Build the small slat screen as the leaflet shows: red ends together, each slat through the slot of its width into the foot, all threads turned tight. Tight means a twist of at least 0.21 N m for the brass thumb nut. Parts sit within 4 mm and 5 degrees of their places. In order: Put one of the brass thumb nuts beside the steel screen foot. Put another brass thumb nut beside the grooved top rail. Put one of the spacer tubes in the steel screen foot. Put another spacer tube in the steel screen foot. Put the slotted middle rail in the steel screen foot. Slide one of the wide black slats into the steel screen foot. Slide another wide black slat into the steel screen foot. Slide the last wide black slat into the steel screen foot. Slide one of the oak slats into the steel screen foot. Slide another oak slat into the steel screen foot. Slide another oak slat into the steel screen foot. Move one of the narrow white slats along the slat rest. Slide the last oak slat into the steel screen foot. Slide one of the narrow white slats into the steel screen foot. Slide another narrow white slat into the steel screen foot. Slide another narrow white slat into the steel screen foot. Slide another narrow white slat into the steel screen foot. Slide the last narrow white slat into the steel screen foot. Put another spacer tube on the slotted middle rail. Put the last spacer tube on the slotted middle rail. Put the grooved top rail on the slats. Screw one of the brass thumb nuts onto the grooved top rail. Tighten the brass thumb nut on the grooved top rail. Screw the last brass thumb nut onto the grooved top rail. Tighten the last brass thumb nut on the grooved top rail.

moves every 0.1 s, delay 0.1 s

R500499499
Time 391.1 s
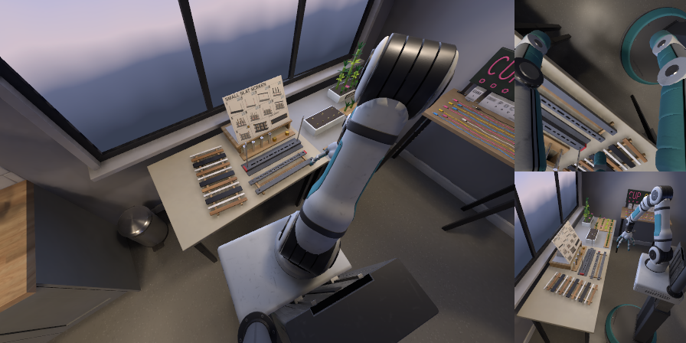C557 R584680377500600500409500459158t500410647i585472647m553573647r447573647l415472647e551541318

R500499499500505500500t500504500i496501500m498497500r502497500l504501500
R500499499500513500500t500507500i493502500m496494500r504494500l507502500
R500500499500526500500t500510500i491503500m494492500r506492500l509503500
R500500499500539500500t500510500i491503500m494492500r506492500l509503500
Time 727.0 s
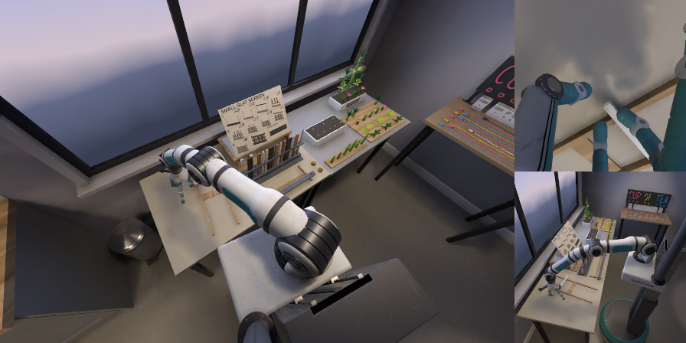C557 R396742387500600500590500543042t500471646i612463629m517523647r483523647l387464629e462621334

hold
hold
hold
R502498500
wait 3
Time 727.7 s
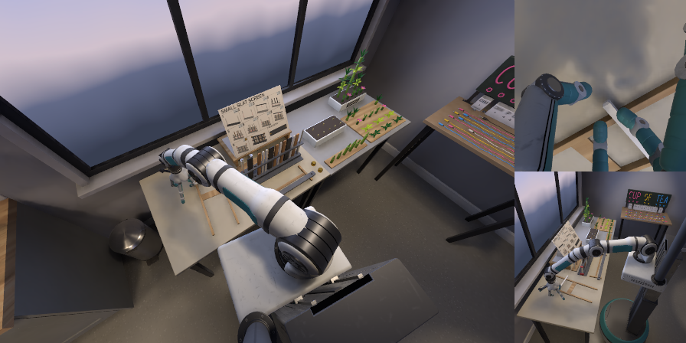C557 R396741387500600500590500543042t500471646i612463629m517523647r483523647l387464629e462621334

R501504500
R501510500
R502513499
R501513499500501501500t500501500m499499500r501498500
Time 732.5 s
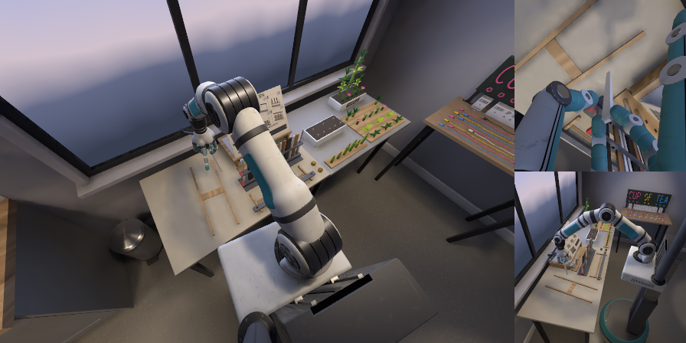C557 R436689406500600500590500544020t500483644i605466636m513515645r488513645l392465634e486569338

R514486500500490500500i498501501l505502504
R518484500500487500500i498501501m495498499l504501503
R520482500500485500500i495501503
R521480500500484500500i494502504
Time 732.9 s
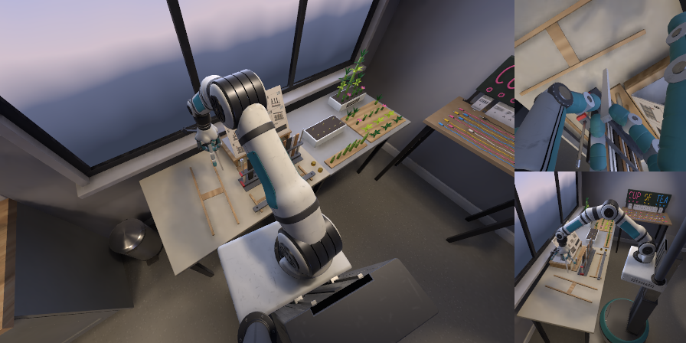C557 R442683406500600500580500560015t500487642i600468639m513512645r488511644l399467639e490564337

R522479500500483500500i494502504
R523479500500482500500
R523479501500482500500
R524480501500483500500
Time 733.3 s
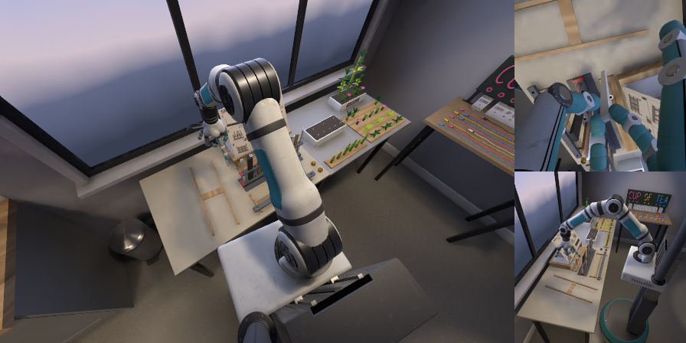C557 R450676407500600500564500577015t500487642i594469643m512512645r488510644l400467640e496557334

R524481500500483500500
R524482500500483500500
R525484500500483499500i500500499
R526486501500483499500
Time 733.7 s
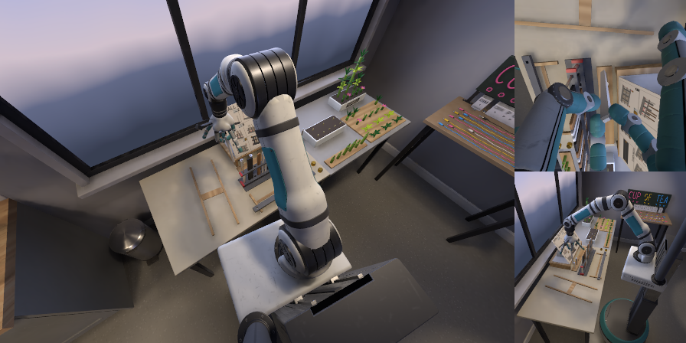C557 R462667407499600500538500593015t500487642i594470644m512512645r488510644l400467640e502551331

R527489501500482500500i499500500
R528491501500482500500i496501502
R529493500500483500500
R529495500500483500500
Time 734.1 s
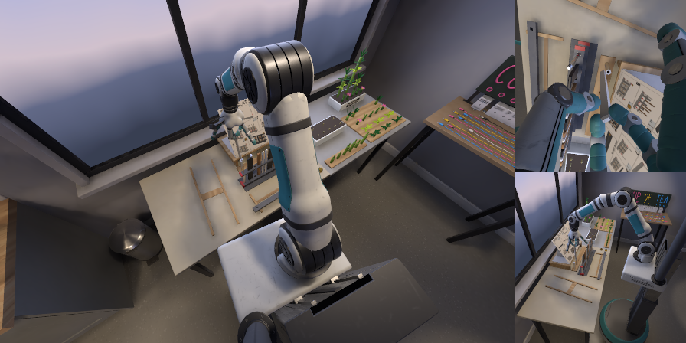C557 R473662408500600500511500599015t500487642i591470644m512512645r488510644l400467640e508547328

R529495500500483500500
R529496498500483499500
R528497496500482499500
R526497494500482500500
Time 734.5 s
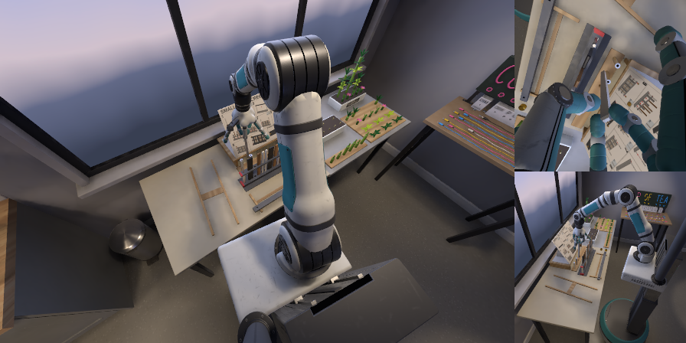C557 R486661408500600500485500599015t500487642i589471645m512512645r488510644l400467640e513544326

R524498491500483500500
R521498488500484500500
R518499486500485500500
R515499486500487499500
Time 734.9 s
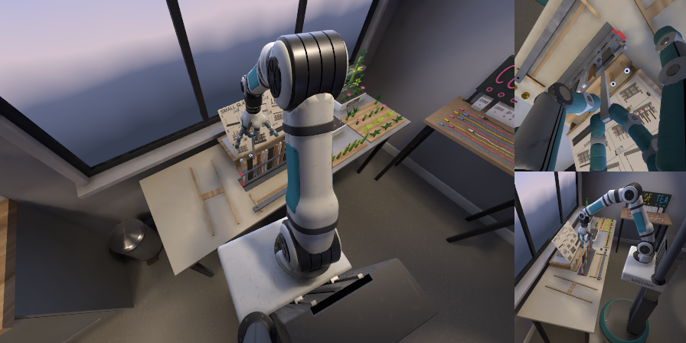C557 R495660404499600500459499591015t500487642i589471645m512512645r488510644l400467640e518541322

R511499488500490499500
R508499491500492500500
R505499493500495500500
R503499496500497500500
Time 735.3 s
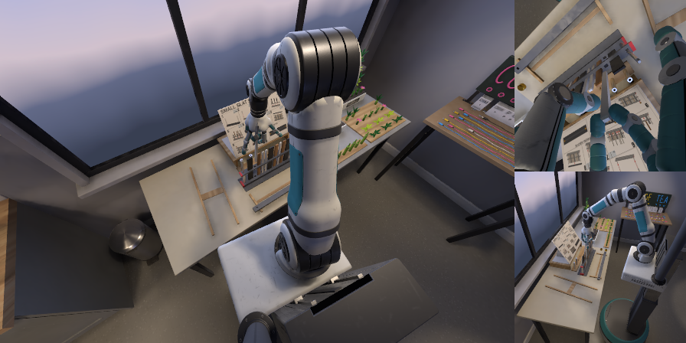C557 R500660399500600500446500584015t500487642i589471645m512512645r488510644l400467640e520538319

R502499497
hold
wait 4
R501500499
hold
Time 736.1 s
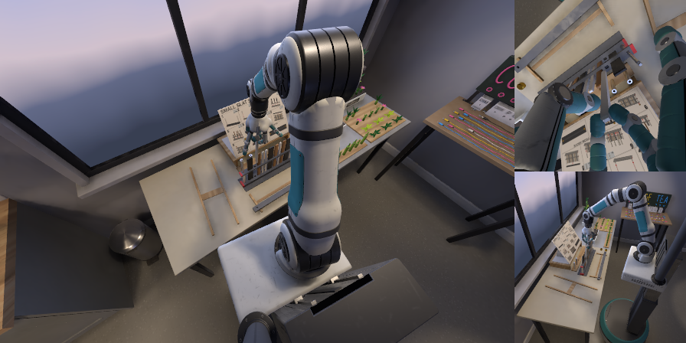C557 R500660398500600500445500583015t500487642i589471645m512512645r488510644l400467640e520538318

hold
hold
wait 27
R500502499
R499504499
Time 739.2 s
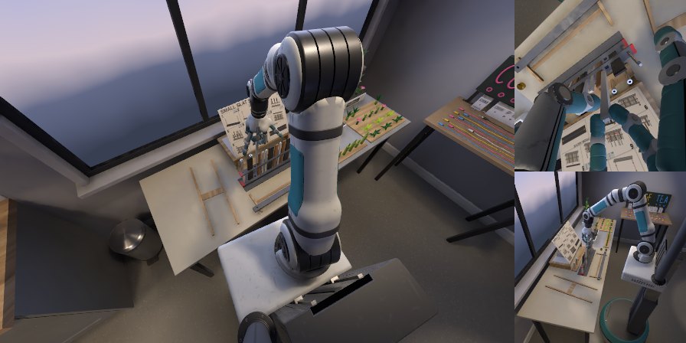C557 R500660398500600500445500583015t500487642i589471645m512512645r488510644l400467640e520538318

R498506499
R498507498
R498507498
R498507499
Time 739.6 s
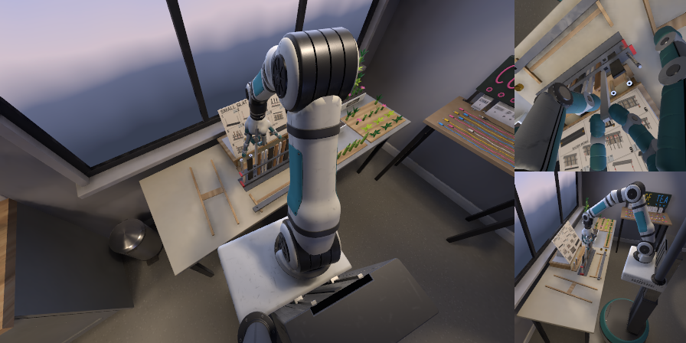C557 R499663398500600500445500583015t500487642i589471645m512512645r488510644l400467640e519539319

R498507499
R498507498
R499506499
R500506500
